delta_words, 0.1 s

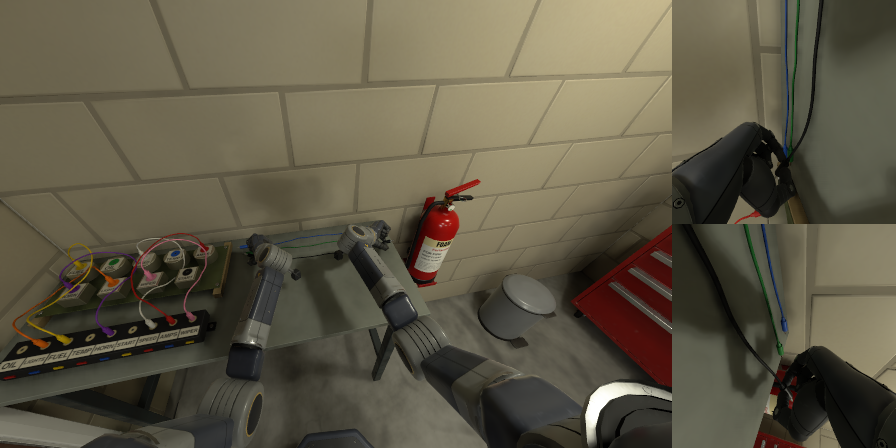R 188 595 570, 76 65 5, -4 -3 100, 1, tips 17 35 105, 19 58 107, 6 45 65, -10 42 58, -22 42 52. L -292 596 506, -75 65 10, -10 4 -99, 2, tips 17 -34 106, 19 -57 108, 7 -45 64, -10 -42 57, -22 -41 52. Base. Camera 623, 0 66 75, 100 0 0

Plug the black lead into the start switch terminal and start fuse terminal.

R left 20 up 47 near 1 tipaway 1 cw 1 tipleft 5 close 1t501502500i501497499m500500500r500499500l500500500 L right 3 up 47 near 1 tipaway 2 ccw 2 tipright 4 close 2t500498499i501503498m500500500r500500500l500500500 B500500500
